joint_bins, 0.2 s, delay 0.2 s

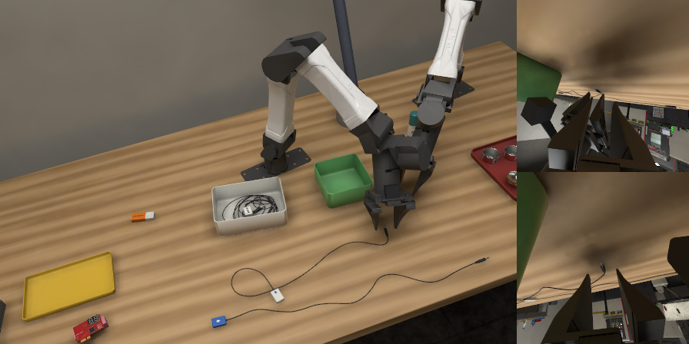R joints 29 8 122 25 118 46, 396 -177 842, 55 -24 -80, 40 92 0, 44. L joints 51 17 118 -7 84 -1, 350 -83 864, 42 -68 -61, 83 55 -4, 34. Camera 910 -663 1738, -66 24 -71, 44 89 -11

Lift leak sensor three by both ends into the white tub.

108 114 125 135 116 102 149 130 135 113 138 136 134 115
